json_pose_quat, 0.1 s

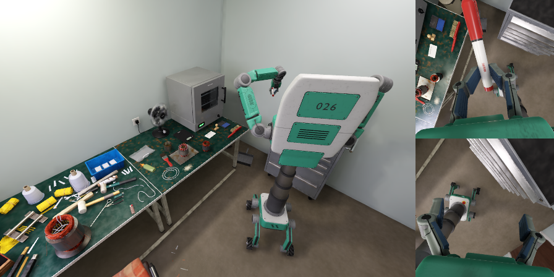R 365 -230 472, 18 0 -98, 0 -100 0, 116. L 474 149 647, 35 1 -94, 1 -100 -1, 17. Base. Camera -1135 467 1351, 78 12 -61, 15 -99 -1
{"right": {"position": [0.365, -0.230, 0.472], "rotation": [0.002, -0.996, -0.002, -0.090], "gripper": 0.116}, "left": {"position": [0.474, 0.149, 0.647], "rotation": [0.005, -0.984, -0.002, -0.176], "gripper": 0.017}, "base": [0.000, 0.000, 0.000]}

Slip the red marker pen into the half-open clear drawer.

{"right": {"position": [0.367, -0.225, 0.472], "rotation": [0.000, -0.996, -0.002, -0.088]}, "left": {"position": [0.476, 0.154, 0.646], "rotation": [0.002, -0.985, -0.003, -0.174], "gripper": 0.000}, "base": [0.012, -0.004, -0.027]}
